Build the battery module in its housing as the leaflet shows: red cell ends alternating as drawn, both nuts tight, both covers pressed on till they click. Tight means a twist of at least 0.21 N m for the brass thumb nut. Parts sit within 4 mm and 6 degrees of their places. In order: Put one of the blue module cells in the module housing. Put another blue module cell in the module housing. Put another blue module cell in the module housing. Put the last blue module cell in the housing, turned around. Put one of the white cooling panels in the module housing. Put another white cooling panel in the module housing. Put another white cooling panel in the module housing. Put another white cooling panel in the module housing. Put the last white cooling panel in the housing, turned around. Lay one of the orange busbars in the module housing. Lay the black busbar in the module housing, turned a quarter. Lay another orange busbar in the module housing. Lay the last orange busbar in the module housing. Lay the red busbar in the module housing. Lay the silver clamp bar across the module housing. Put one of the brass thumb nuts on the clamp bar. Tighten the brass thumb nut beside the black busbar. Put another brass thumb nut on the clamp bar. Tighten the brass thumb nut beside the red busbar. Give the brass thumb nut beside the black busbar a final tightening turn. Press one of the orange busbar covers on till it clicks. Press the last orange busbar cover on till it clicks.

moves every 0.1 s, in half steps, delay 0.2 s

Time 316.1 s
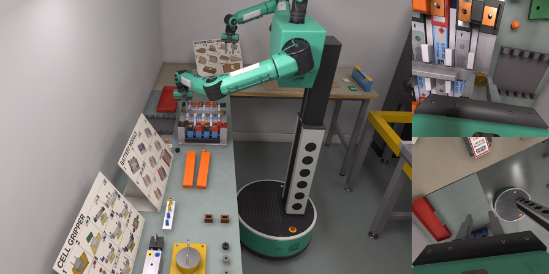C533 R544674788500600500597500475037e629599819 L470729680500600498400500504025e514654602

L503498499500524500500
hold
hold
L503498499500502500514
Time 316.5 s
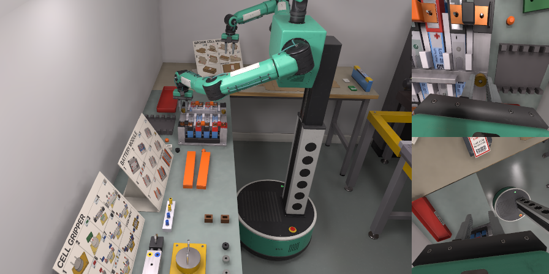C533 R544674788500600500597500475037e629599819 L470729680500600498401500516025e514654602

L503498499500502500512
hold
hold
hold
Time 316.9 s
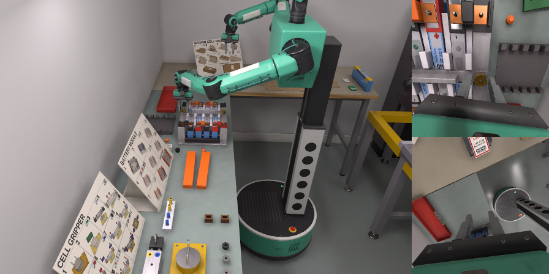C533 R544674788500600500597500475037e629599819 L470729681500600498402500517037e514654602

L501496496
L501492496
L501468496
L503440492
L506426462e486464453
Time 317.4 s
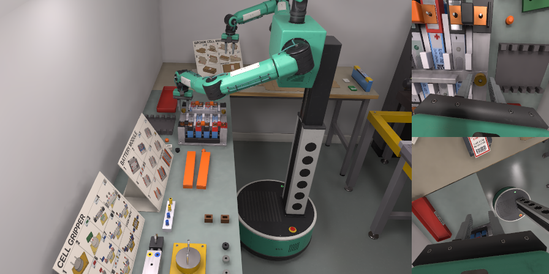C533 R544674788500600500597500475037e629599819 L470726680500600498402500517037e514653601

L510430423500498500504e489466418
L510454392502496501500e500480391
L512482373503494499500e511492384
L513500370501494498500
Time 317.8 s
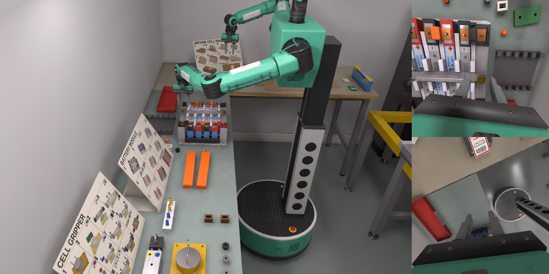C533 R544674788500600500597500475037e629599819 L471713667499600498401499516041e512647584

L513508370501496498504
L515514370500496500500
L515514370500496500500
L515514370500494500500e545492401
